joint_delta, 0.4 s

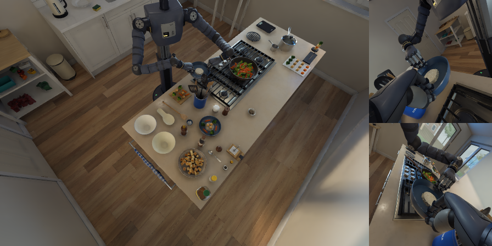R joints 54 26 -69 112 69 -53 -11, 411 83 1130, 2 24 -97, 9 97 24, 0, tips 15 40 124, 22 55 126, 3 55 126, -13 59 121, -27 50 109. L joints 24 48 -11 95 104 -100 -74, 435 274 1130, -4 -24 -97, 16 96 -25, 0, tips 15 -41 124, 22 -54 126, 4 -55 126, -13 -58 121, -28 -50 109. Torso joints 906. Base. Camera 1322 -398 2210, -38 19 -91, 39 92 3

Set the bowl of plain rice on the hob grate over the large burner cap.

R455375451377367550547500t502521490i498485494m501494497r500497499l500500500 L542524430299496469295500t501477489i498514494m501506497r501504498 B500500500
